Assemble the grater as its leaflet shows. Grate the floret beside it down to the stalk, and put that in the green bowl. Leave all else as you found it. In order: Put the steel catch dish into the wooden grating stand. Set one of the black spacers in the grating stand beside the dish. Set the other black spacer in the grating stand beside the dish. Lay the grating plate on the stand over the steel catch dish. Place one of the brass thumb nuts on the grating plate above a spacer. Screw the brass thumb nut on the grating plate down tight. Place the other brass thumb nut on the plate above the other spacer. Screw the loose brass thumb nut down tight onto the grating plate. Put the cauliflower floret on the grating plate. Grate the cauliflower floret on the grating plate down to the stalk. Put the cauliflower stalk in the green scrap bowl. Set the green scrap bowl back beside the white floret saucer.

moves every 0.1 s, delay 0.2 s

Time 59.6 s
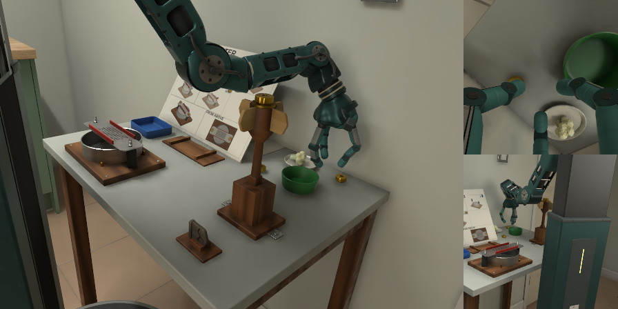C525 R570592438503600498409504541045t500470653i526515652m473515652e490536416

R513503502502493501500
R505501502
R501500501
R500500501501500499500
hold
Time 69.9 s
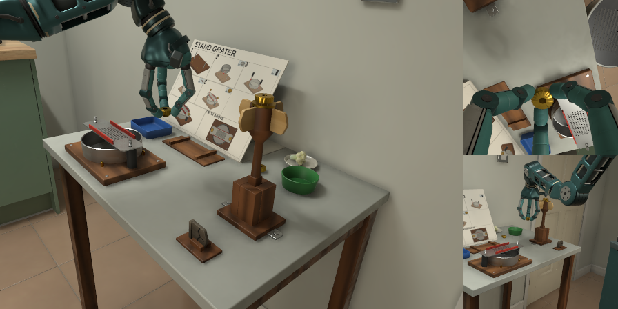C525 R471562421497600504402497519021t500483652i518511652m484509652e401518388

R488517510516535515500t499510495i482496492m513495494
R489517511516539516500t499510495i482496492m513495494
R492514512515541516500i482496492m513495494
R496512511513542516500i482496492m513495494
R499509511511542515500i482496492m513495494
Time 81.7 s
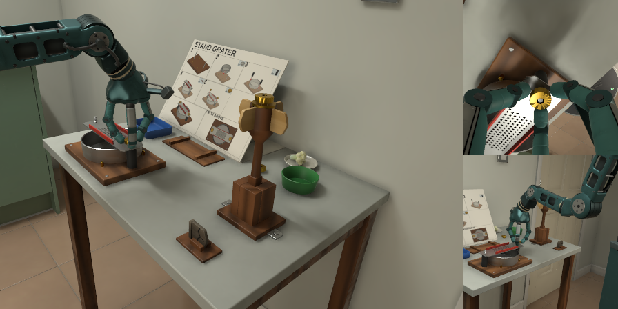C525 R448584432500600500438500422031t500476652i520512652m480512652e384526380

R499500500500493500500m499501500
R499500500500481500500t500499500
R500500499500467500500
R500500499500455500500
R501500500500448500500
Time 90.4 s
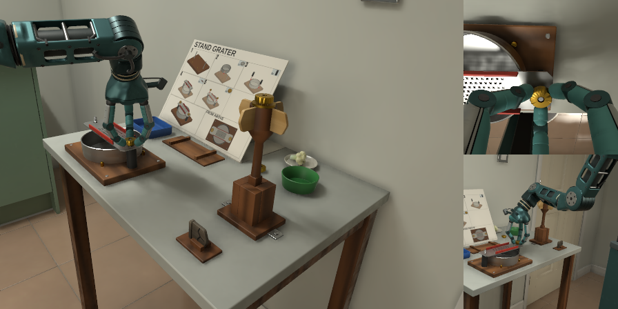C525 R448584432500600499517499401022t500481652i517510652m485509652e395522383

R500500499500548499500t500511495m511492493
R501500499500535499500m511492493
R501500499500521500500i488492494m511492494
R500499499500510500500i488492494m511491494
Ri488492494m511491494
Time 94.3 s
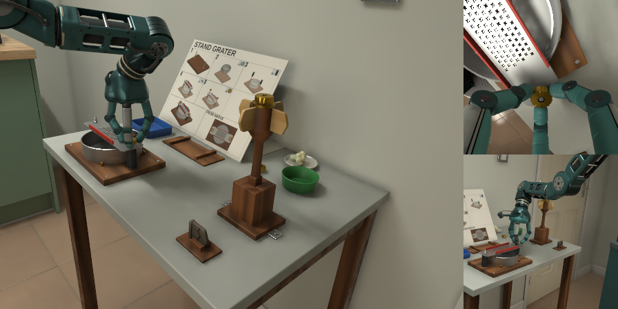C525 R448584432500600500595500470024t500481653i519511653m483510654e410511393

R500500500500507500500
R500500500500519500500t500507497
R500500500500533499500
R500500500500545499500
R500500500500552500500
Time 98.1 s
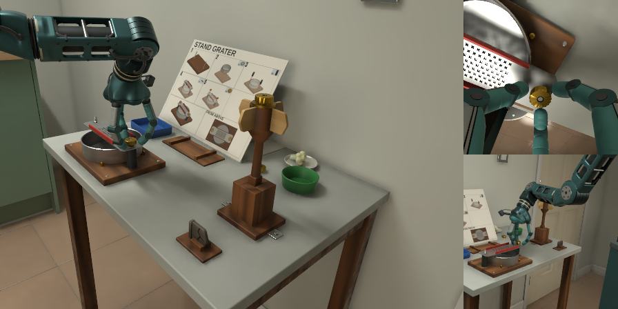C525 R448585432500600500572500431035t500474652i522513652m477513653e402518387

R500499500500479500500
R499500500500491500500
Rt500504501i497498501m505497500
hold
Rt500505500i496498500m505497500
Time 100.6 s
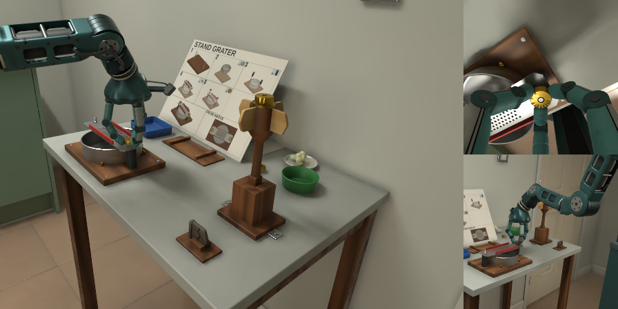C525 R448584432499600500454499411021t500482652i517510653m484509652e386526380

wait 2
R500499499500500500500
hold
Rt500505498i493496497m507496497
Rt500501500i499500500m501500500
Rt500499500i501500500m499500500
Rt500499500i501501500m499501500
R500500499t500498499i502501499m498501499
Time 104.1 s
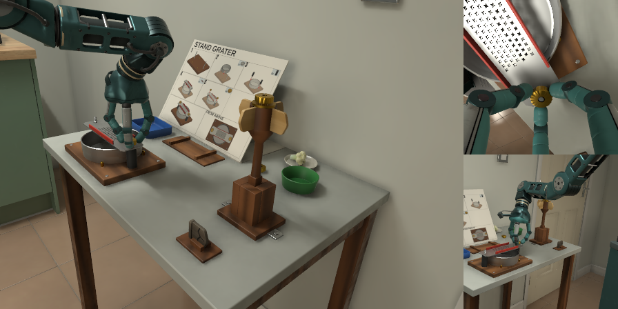C525 R448584432500600500595500469024t500481653i518510654m483510653e410511393

Rt500508496i487493494m511494494
R500500500500506500500
R500500500500519500500
R501500499500534499500t500507497
R501500499500545499500
R500500499500552500500i488493494m511494494
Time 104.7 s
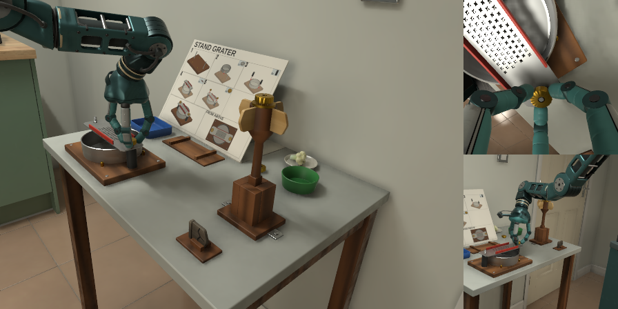C525 R448584432500600500589500454022t500482652i517510653m484509653e407514390

R500500499500555500500t500509496i487493493m512493494
R500500499500556500500t500510495i485492492m513493493
R500500499500555499500m514492493
R500500499500555499500
R500500499500555499500
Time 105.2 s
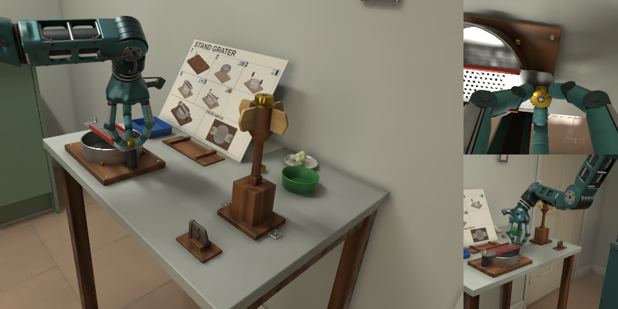C525 R448584432499600499517500401021t500482652i517510653m484509652e393524382

R500500499500548499500
R500499499500536499500
R500499499500522499500
hold
hold
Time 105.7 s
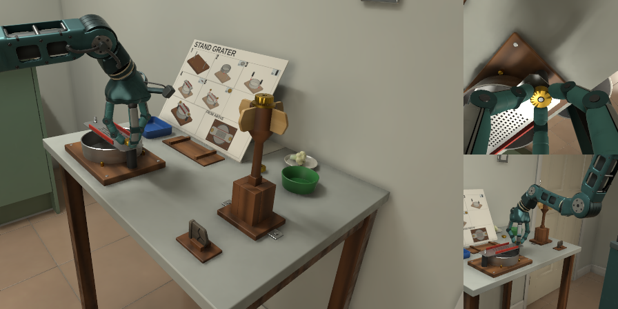C525 R448584432499600500441500419021t500481652i517510653m484509653e384526380

Rt500507497i490494495m510495495
Rt500508496i488493494m511494494
Rt500504498i494496497m506497497
Rt500501500i499500500m501500500
Rt500499500i501500500m499500500
Rt500499500i501501500m499501500
Rt500498499i502501499m499501499
Rt500498500i502501500m498501500
Rt500495500i504502500m495503500
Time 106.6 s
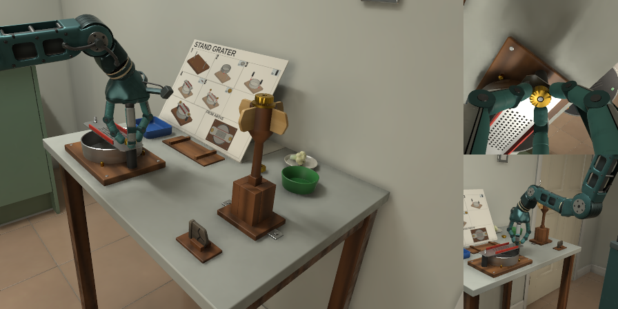C525 R448584432500600500438500421026t500479652i519511653m482510653e384527379

hold
Rm497502500
hold
R500500500500494500500
R500500500500481500500
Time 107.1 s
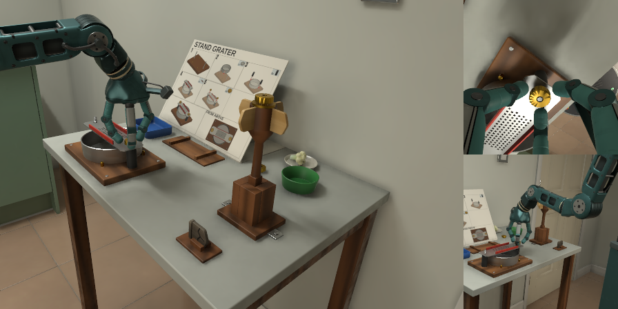C525 R448584432500600500438500421035t500474652i522513653m477513653e384527379

R500500500500467500500
R500500500500455500500
R501500500500448501500
R502500500500445500500
R501500501500444500500
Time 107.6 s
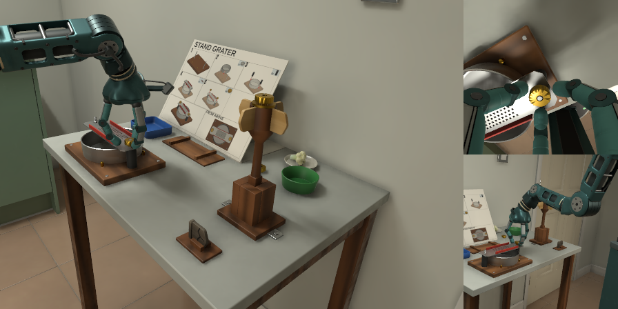C525 R448584432500600499493499400036t500474652i522513653m477513653e390525381

R500500500500445500500
R501499500500445501500
R501499500500445501500
R500499501500452501500
R499500501500464501500
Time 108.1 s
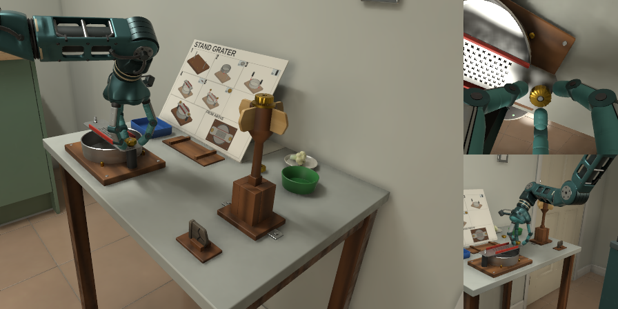C525 R448584432500600500579499439036t500474652i522513653m477513653e405516389

R500500500500479500500
R500500500500491500500
Rt500505500i495497500m505497500
hold
Rt500505500i495497500m505497500
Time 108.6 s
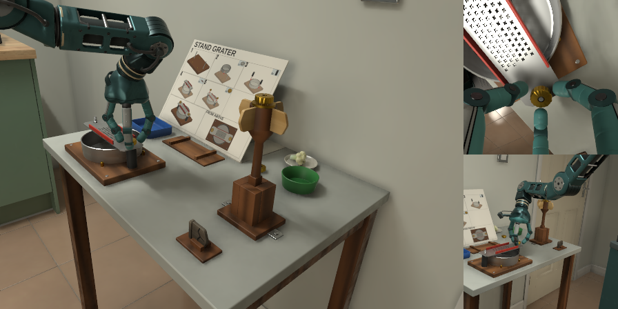C525 R448584432500600500595500470036t500474652i522513653m477513653e410511393

Rt500505500i494497499m505497499
Rt500505500i499499499m505497499
Rt500501500i498499499m501499499
Rt500504498i492496497m506496497
Rt500507496i487493494m511494494
R500500500500507500500
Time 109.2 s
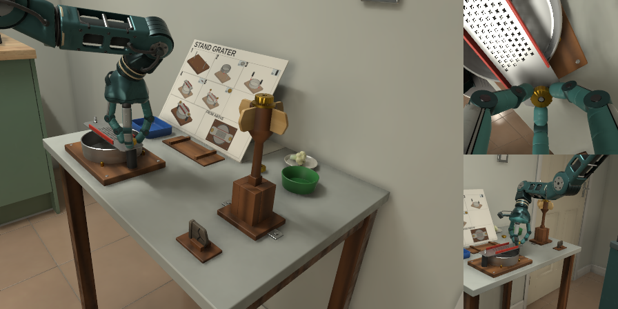C525 R448584432500600500595500470023t500481653i518510653m483510653e410511393

R500499500500519500500
R500499499500533500500i489494495
R500499499500545499500
R500499499500553499500
R500499499500555500500t500508497i488493494m511494495
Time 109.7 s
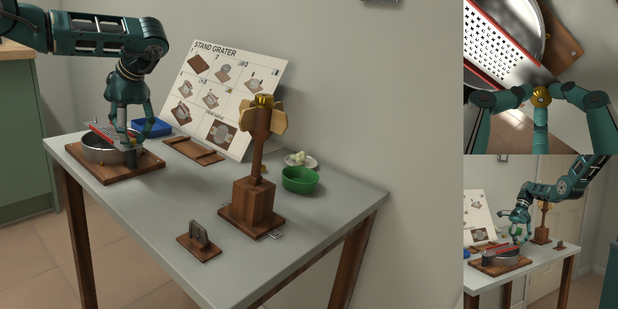C525 R448585432500600499575500434022t500481652i517510653m484509652e405516388

R500499499501555500500t500509496i486492493m512493494
R500500499500555499500t500510495i485491492m514492493
R500499499500555499500
R500499499500555499500
R500499499500549499500m513493493
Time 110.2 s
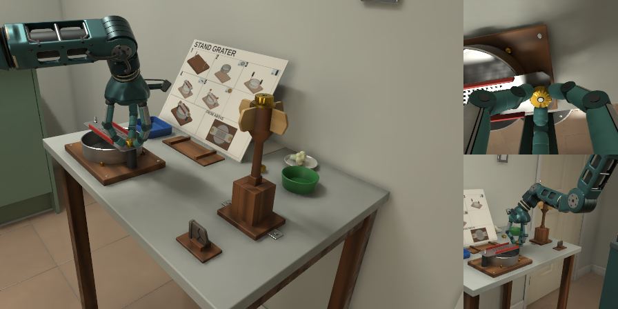C525 R448585432499600499498499400021t500481652i517510653m484509652e393524382

R500499499500536499500
R500499499500521499500
R500499499500509499500
Rt500509496i487492493m512493494
Rt500508497i488493494m511494495
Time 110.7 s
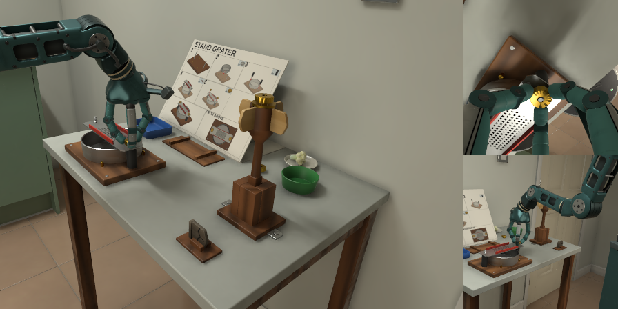C525 R448585432500600500438500421021t500481652i517510653m484509652e384526379

Rt500507498i489494495m509495496
Rt500504499i495497498m505497498
Rt500500499i499500500m501500500
Rt500499500i501500500m499500500
Rt500499499i501501499m499501499
Rt500498499i502501499m499501499
Rt500498500i502501500m498501500
Rt500495500i504502500m496503500
Rt500497500
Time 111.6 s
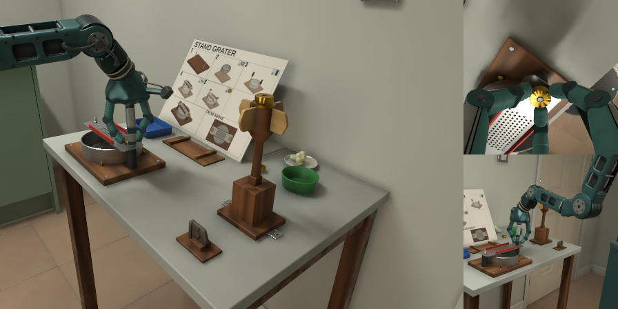C525 R448584432500600500438500421026t500479652i518511652m482511652e384527379

Rt500498500
hold
R500500500500494500500
R500500500500481500500
R500500500500467500500
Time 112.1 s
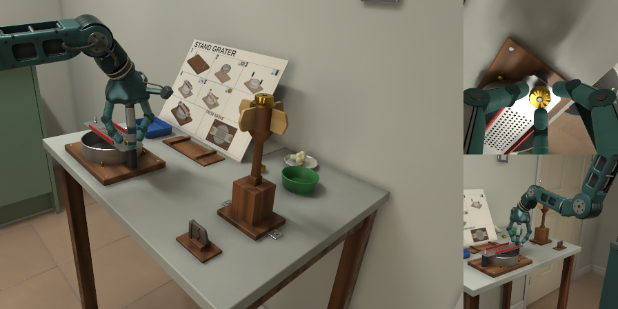C525 R448584432500600500439500421035t500475652i522513652m478513652e384527379

R500500500500455500500
R501500500500448500500
R502499501500445500500
R501499501500445500500
R501500500500445500500
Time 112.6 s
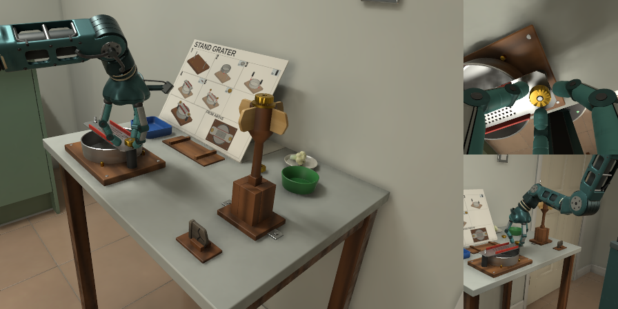C525 R448584432500600500503500400035t500475652i522513652m477513652e393523382

R500500500500445501500
R500499500500445501500
R500499501500452501500
R500500501500464500500
R500500500500479500500
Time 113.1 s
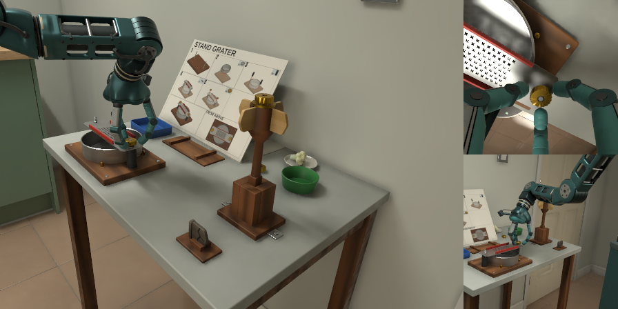C525 R448584432500600500579500439035t500475652i522513652m477513652e405516389

R500500499500491500500
Rt500504501i496498500m504498500
R500500500
Rt500504500i496498500m504498500
Rt500506500i496497500m504497500
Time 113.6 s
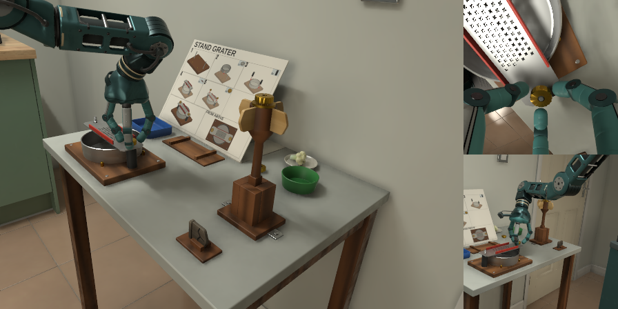C525 R448584432500600500595500470033t500475652i522512652m478513652e410511393

Rt500506500i496497500m504497500
Rt500501500i499500500m504497500
Rt500503498i496498498m504498498
Rt500508496i490494495m509495495
Rt500509496i489493495m510495495
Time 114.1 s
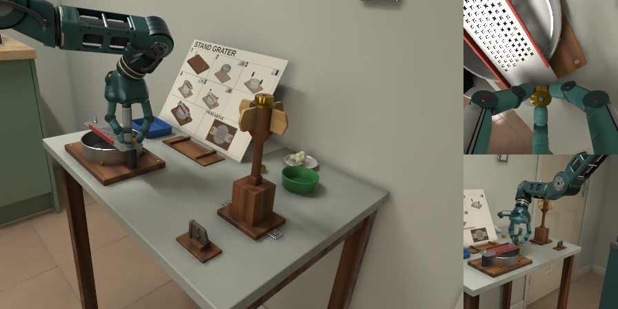C525 R448584432500600500595500470024t500480653i518510653m483510653e410511393

Ri489494495
R500500500500507500500
R500500500500519500500i490494495
R500500500500533500500
R500500499500545500500
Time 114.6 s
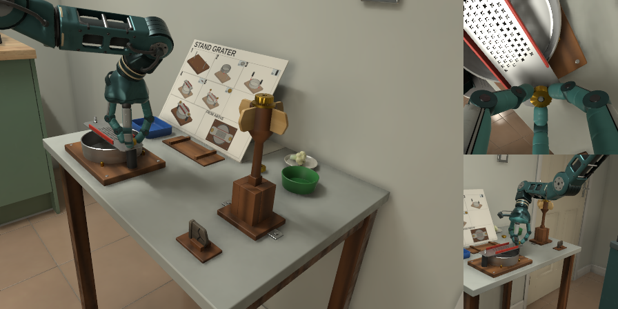C525 R448584432500600500594500467022t500481652i517510653m484509652e410512393

R500500499500552500500
R500500499500555500500t500509496i489493494m510494494
R500500499500556500500t500510496i487492494m512493494
R500500499500555499500t500511495i486492493m513493493
R500500499500555499500
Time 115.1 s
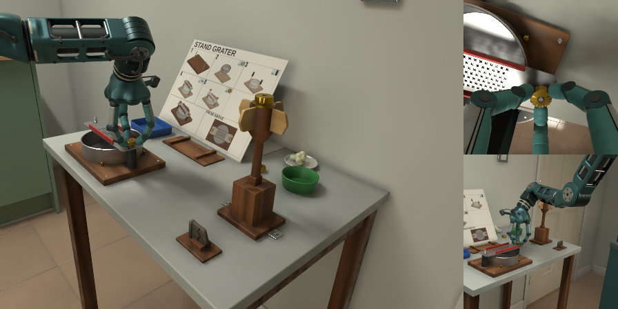C525 R448584432500600500544500410022t500481652i517510652m484509652e399520385

R500500499500555499500
R500499499500548499500
R500499499500536499500
R500500499500521499500
R500499499499509500500
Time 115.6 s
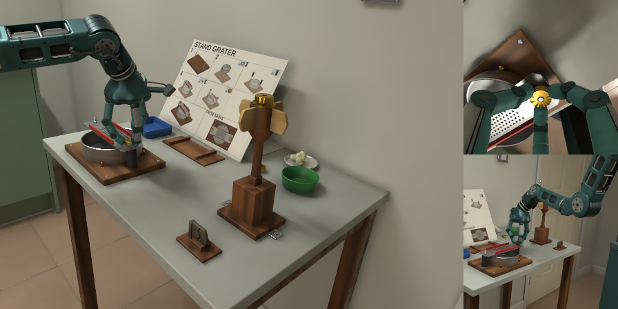C525 R448584432500600500454500411021t500481652i517510652m484509652e385526380

hold
hold
Rt500508496i490493495m510494495
R500499499500500499500t500503499i496498499m503498499
Rt500499500i501500500m499500500
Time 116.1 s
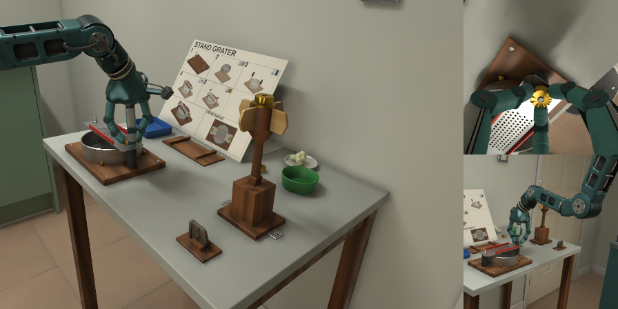C525 R448584432500600500438500422021t500482652i517510652m484509652e384526380

Rt500499500i501501500
Rt500498500i502501500m499501500
Rt500498500i502501500m498501500
Rt500495500i504502500m496502500
hold
hold
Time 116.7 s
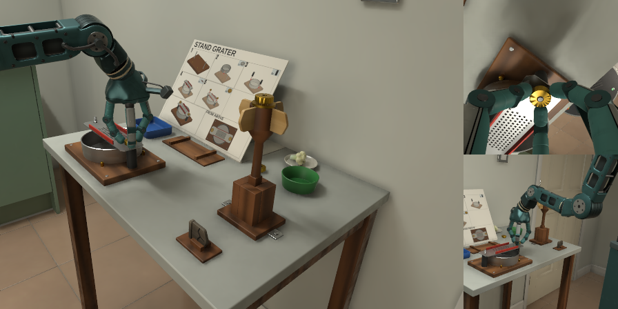C525 R448584432500600500438500422028t500478653i519511653m481511653e384527379

hold
R500500500500498500500
R500500500500487500500
R500500500500474501500
R500500500500460501500
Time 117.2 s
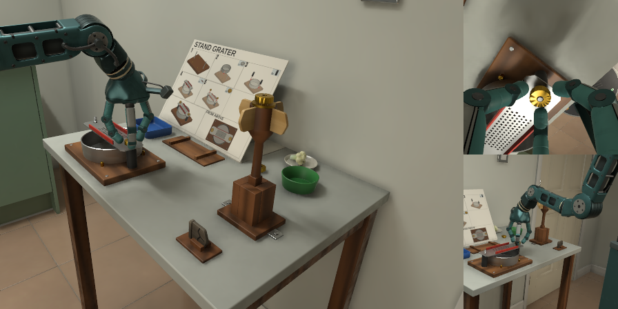C525 R448584432500600500443500418035t500474653i522513653m478513653e384526379

R500500500500451500500
R501500500500446500500
R501500500500445500500
R501500500500445500500
R501500501501445500500
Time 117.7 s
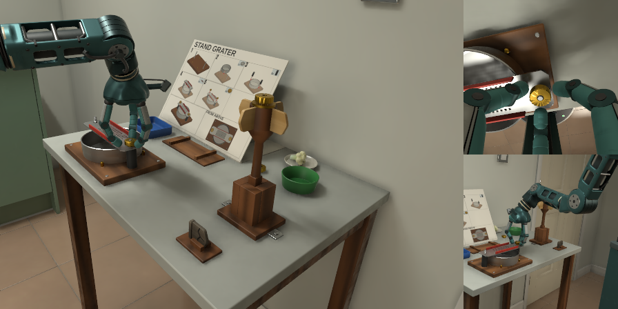C525 R448584432500600499513499401035t500474653i522513653m478513653e391524381

R501499501500445501500
R500499500500447501500
R500499500500458501500
R500500500500471500500
R500500500500485500500
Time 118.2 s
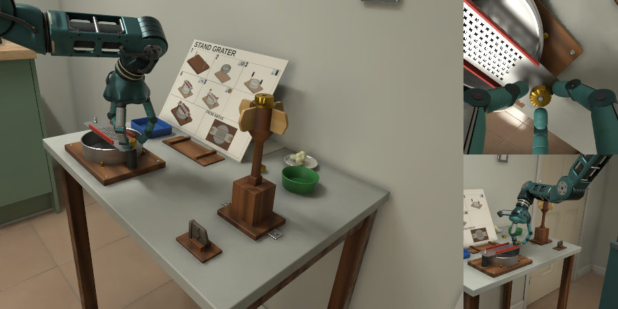C525 R448584432500600500591500458035t500474653i522513653m478513653e408513392

Rt500504500i497498500m503498500
Rt500506500i495497500m505497500
Rt500506500i495497500
Rt500506500i495497500m505497500
Rt500506499i499499499m505497499
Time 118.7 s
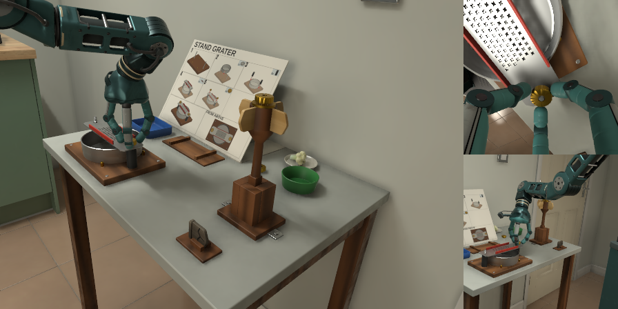C525 R448584432500600500595500470027t500479653i519511653m481511653e410511393

Rt500502499i497498499m502499499
R500500500t500506497i492495496m507496496
Rt500509496i487493494m511494494
R500500500500502500500
R500500500500513500500
R500500500500526500500
R500499500500540500500i489494495
